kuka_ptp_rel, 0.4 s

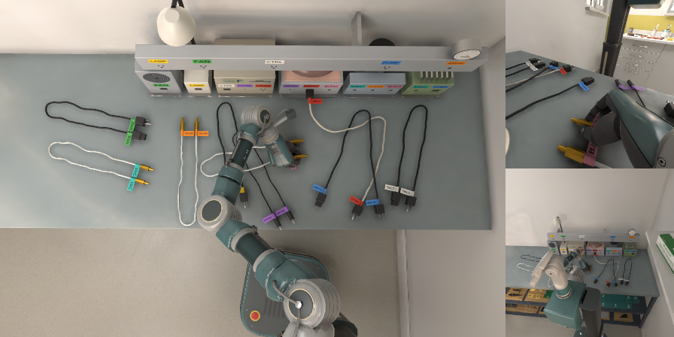R joints 54 22 107 71 -106 -102 158, 112 -552 853, -54 -12 -83, -34 93 9, 2, tips 21 33 125, 16 56 125, 7 44 67, -10 41 59, -21 39 53. Torso joints 758. Base. Camera 224 -318 2125, 2 -13 -99, -98 -18 0

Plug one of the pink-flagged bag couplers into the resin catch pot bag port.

PTP_REL {A1 0.79, A2 -0.33, A3 -1.11, A4 1.88, A5 -0.66, A6 -0.53, A7 -1.60}
GRIP(0.0)
SET_thumb({thumb_x -1.6, thumb_y -12.8, thumb_z 7.4})
SET_index({index_x -2.6, index_y 11.8, index_z 8.3})
SET_middle({middle_x 0.1, middle_y 0.1, middle_z -2.7})
SET_ring({ring_x 0.1, ring_y 0.4, ring_z -1.0})
SET_little({little_x -0.5, little_y 1.9, little_z -1.9})
